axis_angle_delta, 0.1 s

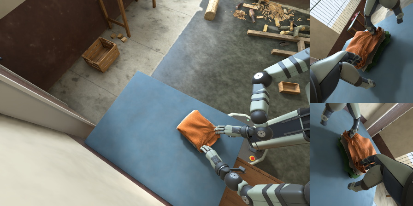R 425 129 884, 13 -3 -99, 98 -15 14, 67, tips 12 1 104, 17 79 105, 3 83 105, -11 78 103. L 508 254 885, 7 -11 -99, -53 84 -13, 70, tips 13 0 105, 17 -82 105, 3 -83 105, -10 -83 102. Base. Camera 760 321 1748, 9 -37 -93, -99 -13 -5

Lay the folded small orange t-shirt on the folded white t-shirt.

right position: -0.8 0.2 -0.4; rotation: 0.02 -0.68 0.74 1.3; gripper: 6.9; thumb: 0.0 -0.4 0.0; index: 0.0 -0.1 0.1; middle: 0.1 -0.2 0.1; ring: 0.0 0.3 -0.1
left position: -0.3 0.5 -0.2; rotation: -0.89 -0.46 0.01 1.1; gripper: 7.7; thumb: 0.0 0.4 0.0; index: 0.0 -0.4 0.0; middle: -0.1 -0.3 -0.1; ring: 0.0 -0.5 -0.1
base: 0.0 0.0 0.0
